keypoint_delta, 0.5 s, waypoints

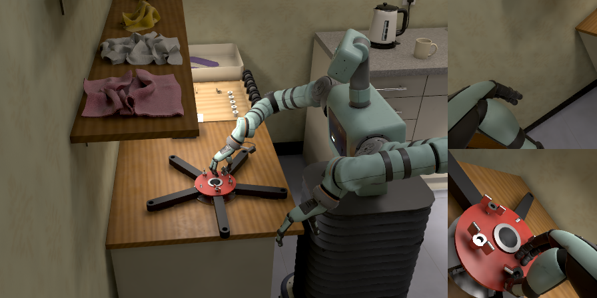R -9 1067 1514, 0 100 0, -95 0 -31, 29, tips 13 18 104, 20 60 105, 6 60 105. L 181 812 882, 0 100 0, 96 0 29, 81, tips 13 10 103, 18 -89 104, 3 -90 105. Base. Camera 1123, 0 54 84, 100 0 0

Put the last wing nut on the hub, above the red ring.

R503433500495500499503500502t500500500i500500500m500500500 L500500499t500500500i500500500m500500500 B500499500
